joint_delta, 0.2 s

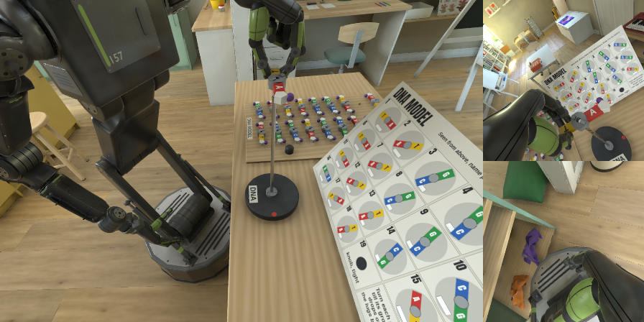R joints -34 18 -16 75 69 -20 39, 121 -144 545, 10 87 -48, 43 -47 -77, 96, tips 15 -12 123, 21 106 124, 4 106 125, -13 107 122, -28 104 102. L joints 113 15 -93 104 77 -100 118, 463 15 1141, 5 -8 -100, -86 -51 0, 11, tips 14 -33 124, 24 -59 125, 6 -59 125, -10 -43 56, -22 -42 51. Torso joints 461. Base. Camera 620 -331 1307, -41 57 -71, 85 52 -8

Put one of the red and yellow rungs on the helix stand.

L504497493505504506510489t502480493i498511496m500510496r500500500l500500500 B500500500
